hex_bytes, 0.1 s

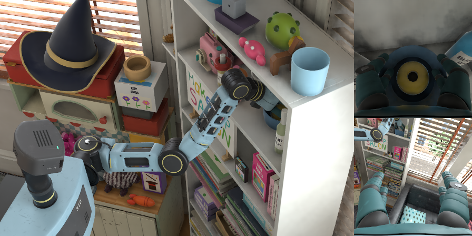R -279 1291 480, 78 11 62, 62 -26 -74, 112, tips 19 -66 131, 19 66 131, -19 66 131, -19 -66 131. L 260 1178 1173, 75 62 25, 31 0 -95, 95, tips 19 55 131, 19 -56 131, -19 -51 131, -19 51 132. Camera 2695, -5 72 69, 100 6 0

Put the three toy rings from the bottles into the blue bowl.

80080080080080080000080080080080080080080080080080080080080F8037BD82B8287DB24E800800800800800800800800800800800800
